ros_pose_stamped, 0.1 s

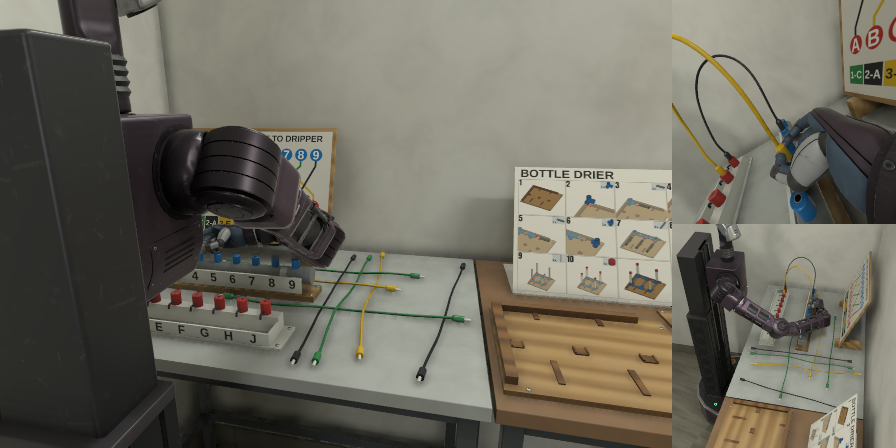R 448 146 99, -80 52 -29, 52 85 7, 2, tips 15 29 90, 15 48 92, 6 38 53, -8 36 47, -18 35 43. Base. Camera -414 -404 420, 93 23 -27, 24 -97 -1
pose: {position: {x: 0.4480, y: 0.1462, z: 0.0986}, orientation: {x: -0.200, y: -0.777, z: -0.190, w: 0.566}}
gripper: {position: 0.0018}
thumb: {thumb_x: 0.0150, thumb_y: 0.0286, thumb_z: 0.0904}
index: {index_x: 0.0155, index_y: 0.0483, index_z: 0.0923}
middle: {middle_x: 0.0056, middle_y: 0.0377, middle_z: 0.0527}
ring: {ring_x: -0.0083, ring_y: 0.0361, ring_z: 0.0470}
little: {little_x: -0.0185, little_y: 0.0353, little_z: 0.0427}
base: {forward: 0.0000, left: 0.0000, turn_left: 0.000}

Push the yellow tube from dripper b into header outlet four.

pose: {position: {x: 0.4488, y: 0.1455, z: 0.0978}, orientation: {x: -0.199, y: -0.777, z: -0.190, w: 0.566}}
gripper: {position: 0.0000}
thumb: {thumb_x: 0.0178, thumb_y: 0.0488, thumb_z: 0.0768}
index: {index_x: 0.0205, index_y: 0.0283, index_z: 0.0763}
ring: {ring_x: -0.0083, ring_y: 0.0363, ring_z: 0.0468}
little: {little_x: -0.0181, little_y: 0.0352, little_z: 0.0422}
base: {forward: 0.0001, left: -0.0001, turn_left: 0.000}
